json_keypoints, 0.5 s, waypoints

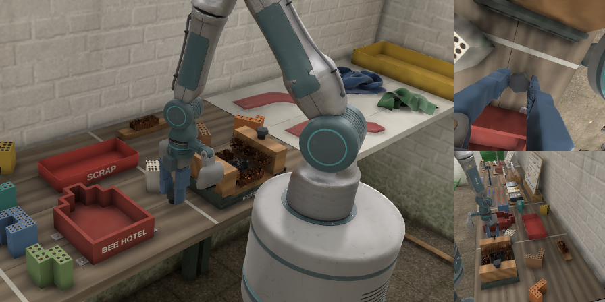R 351 155 47, -1 -1 -100, -100 -8 1, 35. Base. Camera -560 900 843, 62 -62 -48, -66 -75 11
{"arm": {"points": [352.3, 156.1, 167.0, 378.8, 157.4, 46.8, 323.6, 153.0, 47.3]}, "base": [0.0, 0.0, 0.000]}

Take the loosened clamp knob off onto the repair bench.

{"arm": {"points": [351.9, 154.8, 140.4, 373.5, 156.0, 20.2, 329.0, 152.4, 20.5]}}
